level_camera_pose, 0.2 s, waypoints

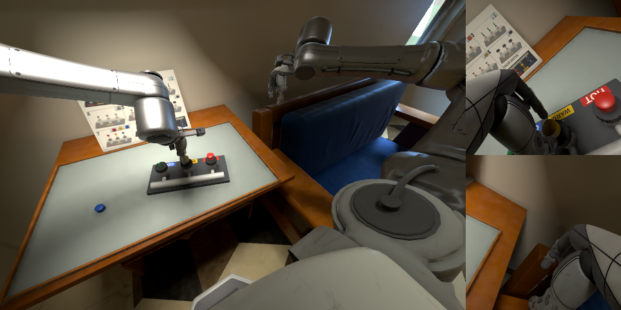R 168 276 601, 0 100 0, -24 0 97, 29, tips 14 20 134, 17 82 135, 7 47 80, -11 43 71. L -172 384 388, 0 100 0, 27 0 -96, 18, tips 14 -26 134, 17 -72 135, 7 -49 67, -11 -47 60. Base. Camera 503, 0 70 71, 100 0 0
R542569400500600500476500597029t500500500i500500500m500500500r500500500 L457596347500600500527500404018t500500500i500500500m500500500r500500500 B500500500

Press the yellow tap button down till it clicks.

Rt500499500r500500499 L458594344500600500527500404019t500501500i500497500m500501506r500503506
